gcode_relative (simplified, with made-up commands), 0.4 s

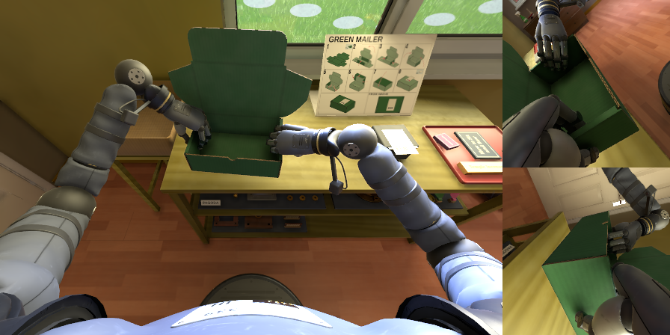R 513 -84 136, 62 16 -77, -3 98 17, 5, tips 15 39 123, 20 59 125, 4 59 124, -13 60 122, -28 62 109. L 522 161 142, 0 1 -100, 6 100 1, 5, tips 15 -34 124, 21 -54 125, 4 -55 125, -12 -55 122, -28 -55 110. Base. Head 0 54. Camera 123 0 585, 58 0 -81, 0 -100 0

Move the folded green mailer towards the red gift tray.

T1 G91 G1 X0.0 Y0.0 Z0.0 A0.0 B0.0 C0.0 S0.0
T1 M100 (little) -1.1 1.3 0.4
T2 G91 G1 X0.0 Y0.0 Z0.0 A0.0 B0.0 C0.0 S0.0
M100 (base) -0.1 0.0 -2.4
